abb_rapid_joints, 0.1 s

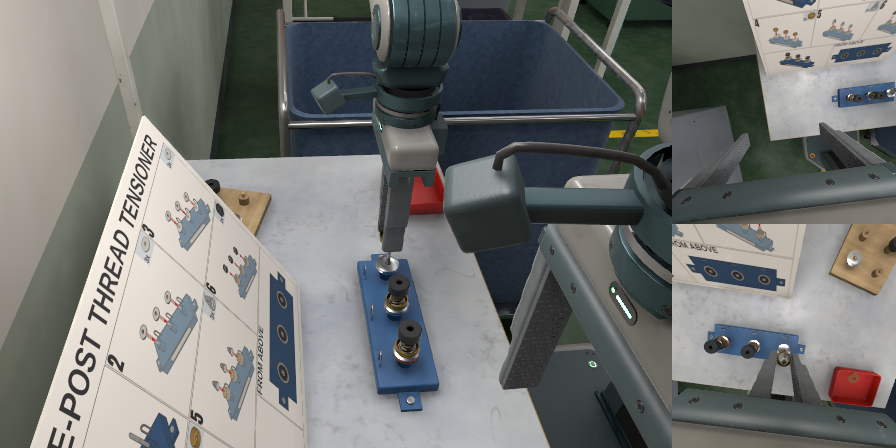R joints 105 13 -105 106 -79 75 -89, 523 26 94, 0 0 -100, -2 -100 0, 25. L joints -26 127 30 111 120 -77 36, 505 404 245, 0 0 -100, 0 -100 0, 128. Torso joints 670. Base. Camera 656 531 555, -9 -75 -66, -99 10 2
T_ROB_R: MoveAbsJ [104.9,12.7,-105.3,105.6,-79.2,74.6,-89.4], vmax, fine, tool0;
T_ROB_R: g_MoveTo 25.3;
T_ROB_L: MoveAbsJ [-26.2,126.7,29.9,111.4,120.1,-77.3,35.8], vmax, fine, tool0;
T_ROB_L: g_MoveTo 128.0;
Set_torso [669.6];
Set_base [0.0,0.0,0.0];

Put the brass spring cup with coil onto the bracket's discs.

T_ROB_R: MoveAbsJ [104.5,12.7,-105.6,105.7,-79.6,74.2,-89.2], vmax, fine, tool0;
T_ROB_R: g_MoveTo 0.0;
Set_base [0.1,0.1,0.0];
